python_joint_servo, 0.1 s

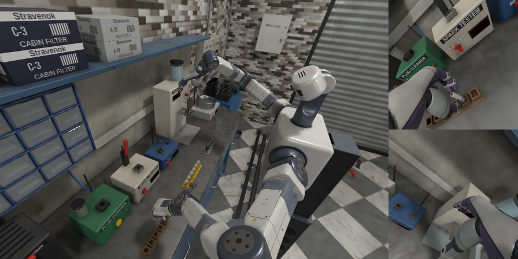R joints 107 32 -74 89 -107 95 -127, 611 -129 441, 0 0 -100, 100 0 0, 96, tips 15 -12 123, 21 106 124, 4 106 125, -13 107 122, -28 104 102. L joints -53 105 19 121 30 -35 79, 470 372 70, 4 0 -100, -100 0 -4, 25, tips 15 -27 125, 24 -67 125, 7 -67 125, -10 -40 66, -21 -39 60. Torso joints 786. Camera 218 728 848, 30 -76 -57, -91 -41 7
right.servo_j([1.860, 0.561, -1.285, 1.549, -1.874, 1.650, -2.209])
right.gripper.move(0.096)
right.move_thumb(0.015, -0.012, 0.123)
right.move_index(0.021, 0.106, 0.124)
right.move_middle(0.004, 0.106, 0.125)
right.move_ring(-0.013, 0.107, 0.122)
right.move_little(-0.028, 0.104, 0.102)
left.servo_j([-0.930, 1.828, 0.329, 2.110, 0.518, -0.617, 1.384])
left.gripper.move(0.025)
left.move_thumb(0.015, -0.027, 0.125)
left.move_index(0.024, -0.067, 0.125)
left.move_middle(0.007, -0.067, 0.125)
left.move_ring(-0.010, -0.040, 0.066)
left.move_little(-0.021, -0.039, 0.060)
torso.move(0.786)

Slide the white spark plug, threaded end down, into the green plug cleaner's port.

left.servo_j([-0.948, 1.830, 0.339, 2.106, 0.500, -0.614, 1.400])
left.move_index(0.023, -0.067, 0.126)
left.move_ring(-0.010, -0.040, 0.067)
